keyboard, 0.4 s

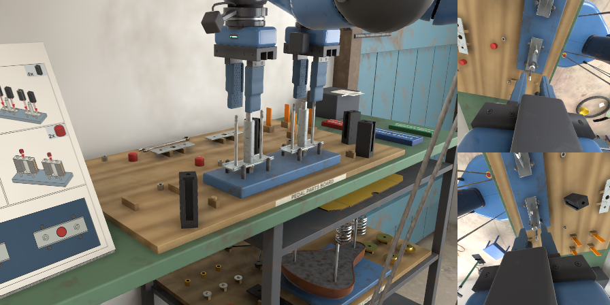R 153 155 881, -1 100 0, -66 -1 75, 30. L 26 149 759, 0 100 1, 71 1 -71, 30. Base. Camera 311, 0 30 95, 100 -1 0

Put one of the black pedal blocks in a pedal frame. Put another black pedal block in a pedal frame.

R> d51 r17 w21 e30 z13 L> a50 r9 s92 q35 z12
